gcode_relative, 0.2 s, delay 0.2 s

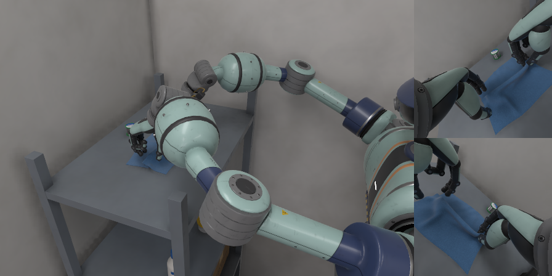R 705 -105 407, 0 2 -100, 98 22 0, 0, tips 16 45 122, 23 56 125, 4 53 124, -10 43 56. L 694 50 423, -1 -2 -100, -99 14 0, 42, tips 15 -19 125, 24 -75 125, 7 -75 126, -10 -40 66. Camera 284 659 911, 31 -79 -52, -93 -37 0

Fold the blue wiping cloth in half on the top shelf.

T2 G91 G1 X-0.2 Y0.6 Z-9.7 A0.0 B0.0 C0.0 S53.8
